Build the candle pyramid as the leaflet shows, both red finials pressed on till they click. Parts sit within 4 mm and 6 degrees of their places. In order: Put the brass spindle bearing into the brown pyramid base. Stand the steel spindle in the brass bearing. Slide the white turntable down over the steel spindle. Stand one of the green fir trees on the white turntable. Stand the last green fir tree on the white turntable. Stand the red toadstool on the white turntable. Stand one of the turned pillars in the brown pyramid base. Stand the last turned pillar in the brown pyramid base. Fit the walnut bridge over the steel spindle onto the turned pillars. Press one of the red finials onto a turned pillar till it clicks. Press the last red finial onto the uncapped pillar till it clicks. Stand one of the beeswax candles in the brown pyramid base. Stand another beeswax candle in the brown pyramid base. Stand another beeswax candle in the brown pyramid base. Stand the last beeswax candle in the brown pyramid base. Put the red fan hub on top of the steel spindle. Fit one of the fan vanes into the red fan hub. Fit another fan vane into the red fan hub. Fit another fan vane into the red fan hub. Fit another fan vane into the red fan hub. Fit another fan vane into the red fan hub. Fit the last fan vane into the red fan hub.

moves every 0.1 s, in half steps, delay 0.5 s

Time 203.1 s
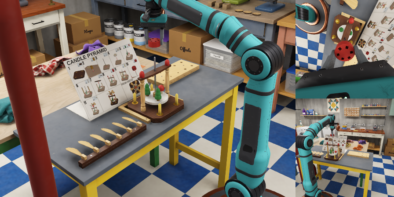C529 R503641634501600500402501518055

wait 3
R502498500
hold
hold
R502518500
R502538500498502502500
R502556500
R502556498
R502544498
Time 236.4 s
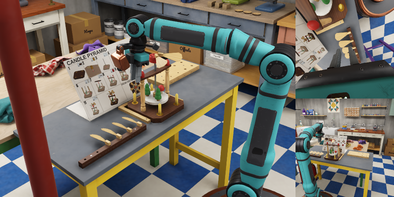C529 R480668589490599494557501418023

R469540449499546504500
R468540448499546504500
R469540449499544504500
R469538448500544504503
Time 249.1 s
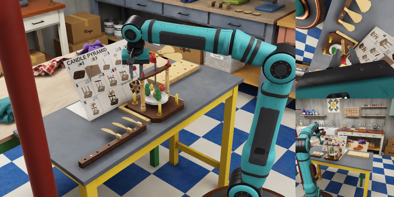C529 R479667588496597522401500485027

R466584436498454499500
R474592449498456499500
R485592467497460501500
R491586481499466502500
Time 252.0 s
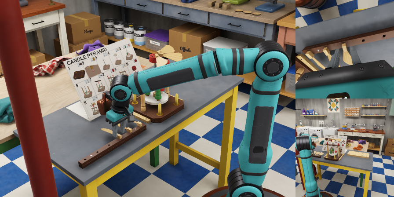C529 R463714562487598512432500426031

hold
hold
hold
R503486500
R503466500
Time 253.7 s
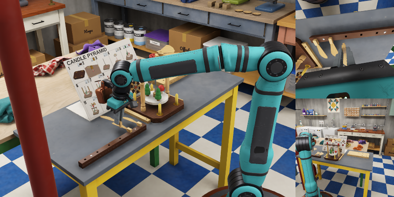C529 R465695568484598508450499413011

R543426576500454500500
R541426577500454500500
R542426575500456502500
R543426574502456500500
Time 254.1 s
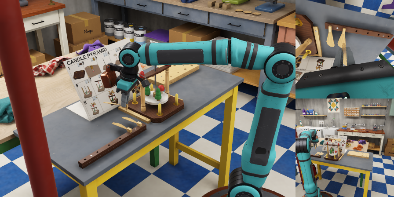C529 R472681582481598503477498403011

R543426575502456500500
R542426576502454500500
R541426576500454500500
R541426574500454500500
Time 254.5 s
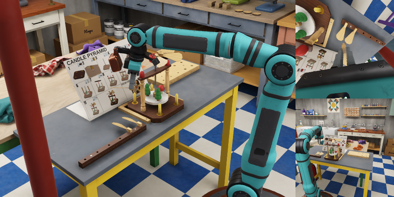C529 R479669594480598497503498400011

R541428575502456501500
R544430573502456501500
R541440568503456499500
R534456558501460498500
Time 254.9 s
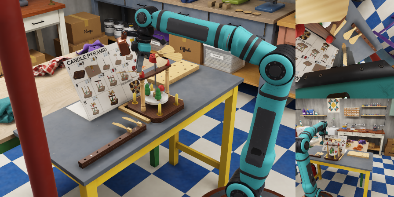C529 R487654610481598492535499406011

R524478541501468498500
R513504522500476500500
R506522505500486500500
R503532500500492500500
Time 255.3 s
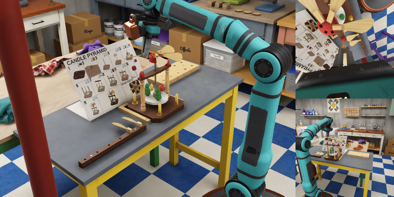C529 R495642623483598487560500420011

R501530499
R501522499
R501514499
hold
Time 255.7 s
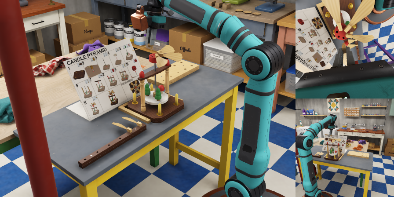C529 R498640629485598485572500431011

hold
hold
hold
hold
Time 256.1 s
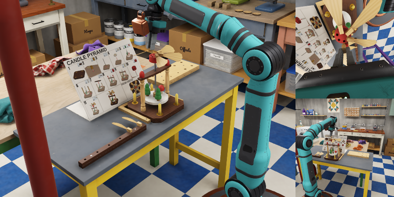C529 R498646629486598484574500432011

hold
hold
R500498497
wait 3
R504506496501498501500
R507514493501494504500
R507518493
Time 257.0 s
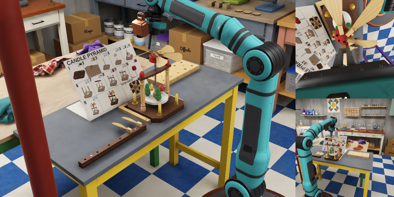C529 R498646629486598484574500432011

R504516496
R500510500
hold
hold
hold
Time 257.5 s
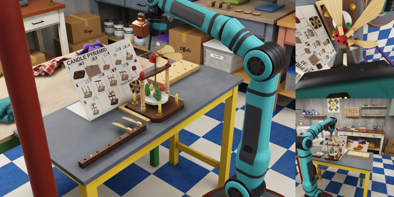C529 R498648628485598484575501434011

R502502499500500497500
R500508500499498496500
R499510498498498494500
R499508498498498494500
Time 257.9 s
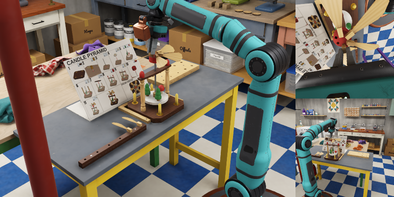C529 R498650628484598484575502434011

R499504498
R499502498
R502502499499500498500
R502500499499500498510
R502500499499500498504
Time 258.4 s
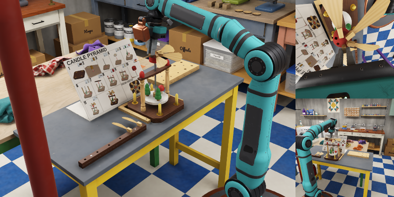C529 R498652629487598483576499435011

R502496499
R506476500
R507454505
R506442508501504502500
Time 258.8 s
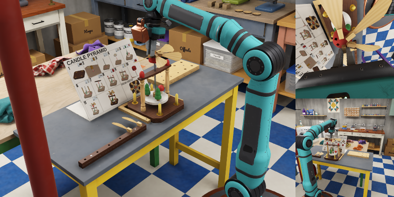C529 R498652629489598483576497435017

R504444505501508502500
R500456497500512500500
R495468483500518500503
R485484460500526500500
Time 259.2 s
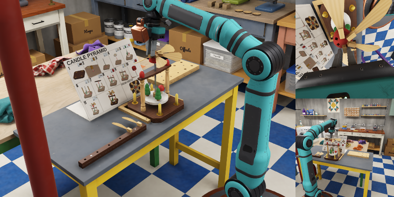C529 R498649629489598482576497435015

R475496435503534500500
R467510415503540500500
R462520404502542501504
R460526398502542501500
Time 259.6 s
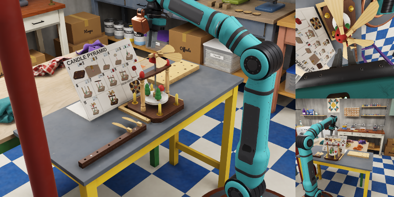C529 R498641629488598483571497430018

R458528397501542503503
R459528397501544503500
R461530397499544502503
R461530396499544502500
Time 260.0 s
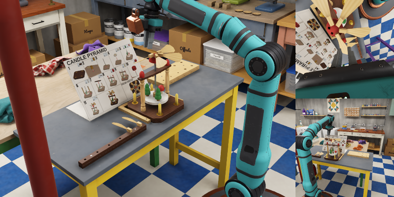C529 R493641618485598488556498417022

R460532397499542502500
R463536404502542502500
R467544415500542502503
R473558430500544502500
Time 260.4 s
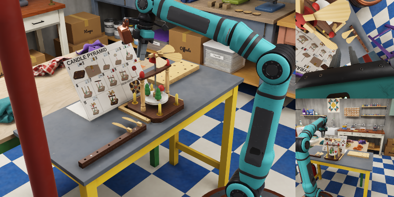C529 R486647599482598493531499405028

R480570444500544502500
R487584463500542502500
R493594479500542502500
R498604492500542502500
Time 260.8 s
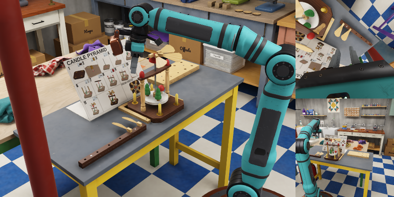C529 R478655579481598500500500400031

R501610498500544500500
R504614501500544500500
R504612500501542502500
R503600501501536502500
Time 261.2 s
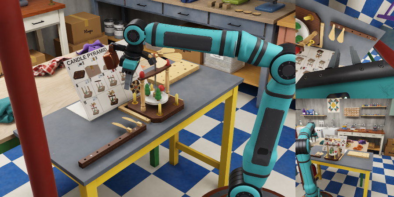C529 R474670572481598505473500404031

R503582501501530502500
R503560500500524500500
R503540500500516500500
R503522500500510500500
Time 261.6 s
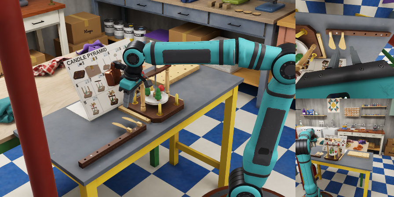C529 R474688572483598510450500413031

R503514500501506501500
hold
hold
hold
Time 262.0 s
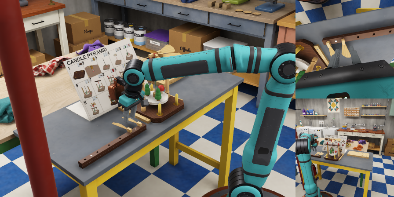C529 R474703572485598513435500424031

hold
hold
R498518504497498497500
R495536510495498494500
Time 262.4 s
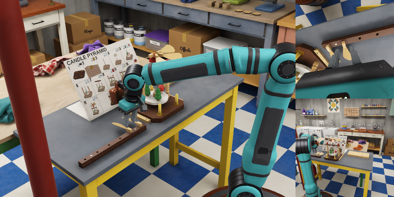C529 R474706572485598514432500427031

R494546511
R497538508
R500524503
R501516501
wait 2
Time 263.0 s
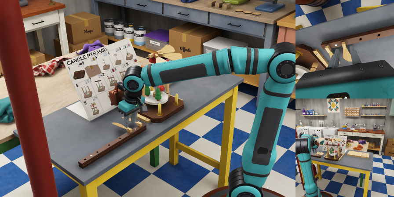C529 R473711573487598512432500426031

hold
R501498501500500500469
hold
hold
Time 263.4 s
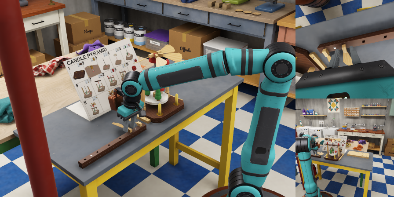C529 R473715574487598512432500426031

R501498499
hold
hold
R501486499
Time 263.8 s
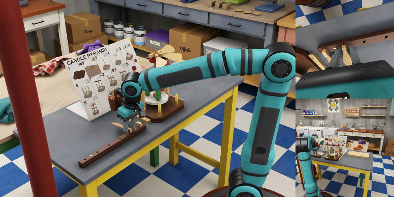C529 R473715574487598512432500426012

R501468499
R501442499
R501422501500502500500
R501404501500506500500
R503388500500510500500
R503376500501512501500
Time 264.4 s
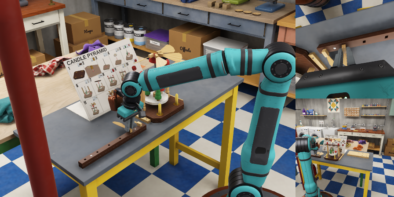C529 R473714574487598512432500426012

R503372500501514501500
R503372500501514499500
R503372500501514499500
R501372501500514500500
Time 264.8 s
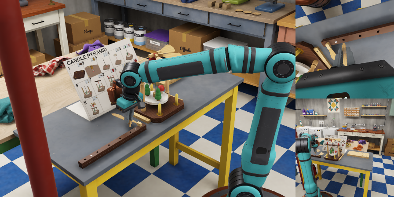C529 R473700574487598512431500428012

R503372503500514500500
R507376514500514500500
R515382532502516501500
R527400558502516501500
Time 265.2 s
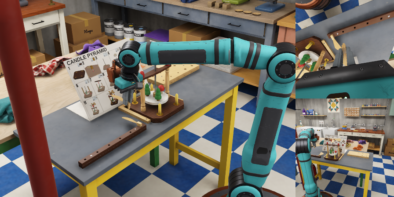C529 R473674574488598514424501435012

R539424584502516501500
R543452604501516498500
R547472616501516498500
R550484619503514499500
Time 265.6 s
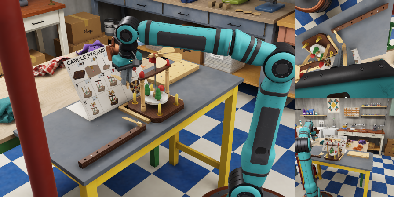C529 R474654575489598515419500441012

R552486619502514501500
R553488617502514501500
R551488619502514501500
R551490620503514499500
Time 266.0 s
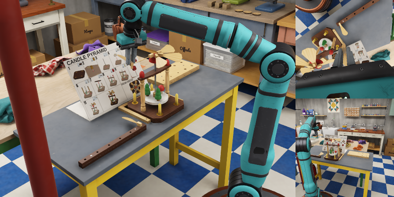C529 R480641591490598516414500450012

R552490621503514499500
R547496612503514499500
R543504597502512501500
R531514570502510501500
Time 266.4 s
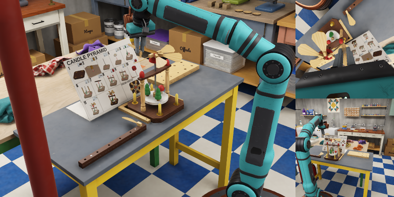C529 R490638615491598517409499458012

R518526538
R507532515503504499500
R502534501
R503530499
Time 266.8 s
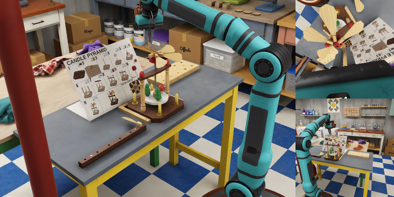C529 R497637634493598518406499465012

R501522498
R503512499
hold
hold
